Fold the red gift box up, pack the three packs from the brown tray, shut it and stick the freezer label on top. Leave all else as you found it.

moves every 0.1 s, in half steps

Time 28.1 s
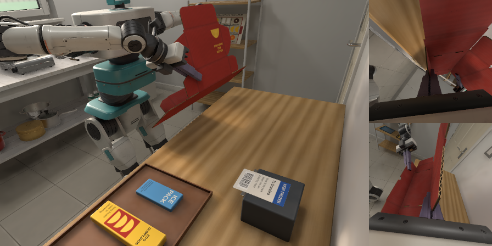C530 R509567435564560549575467442003e392523388 L515593488482539410556428458003e522529614

R506516499492498490500 L518502486529498542500e529454447
R508522500492496488500 L520506482536498549500e534448430
R509526498491496486500 L525510481539498552500e535458420
R506526499487496485500 L525514481539498554500e533478419
R506526501486496482500 L522518483535496551500e531502425
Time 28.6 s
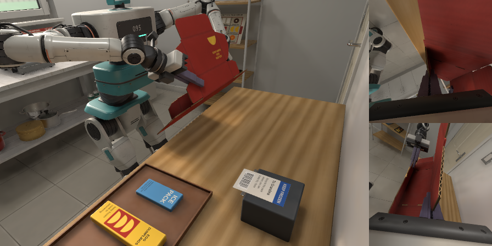C530 R511573434570555546571453448003e391526388 L521595484462554425579476443003e530517596

R504526501485496478500 L520520484531496544500e527516434
R502524500486498480500 L513518489522496530500e518520457
R500516502487498485500 L505514495511498515500e508516481
R499512506489496485500 L502510500503498503500e502512500
R499514504488496481500 L498510502499498496500e499512512
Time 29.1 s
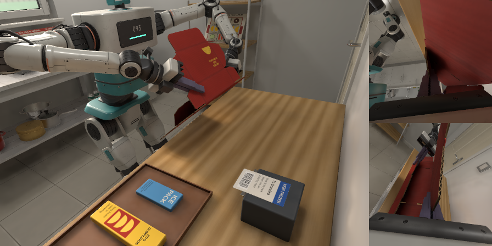C530 R512578435577549541563436456003e389530388 L525598482451555432582503443003e534522587

R504532499483496474500 L488516506488498481500e492528543
R512550494478498468500 L481518512475496464500e481548574
R516552493482498471500 L481514512472498461500e477546573
R514544493486498480500 L484510509475498466500e477536556
R512544491491498486500 L485510505477500468500
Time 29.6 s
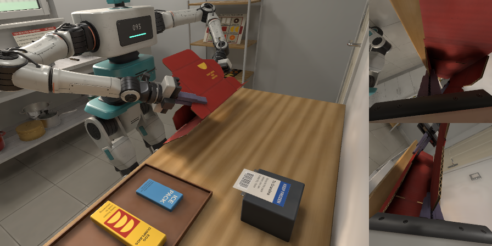C530 R514589433586535537547417469003e388541388 L521602484469554421580470448003e530530602

R512544494492498488500 L486510507478500468500
R512548494494500490500 L486510507477500468500
R512554494495500493500 L486514507478500470500
R509546496498500498500 L493510505486500482500
R505536497503500503500 L498506500
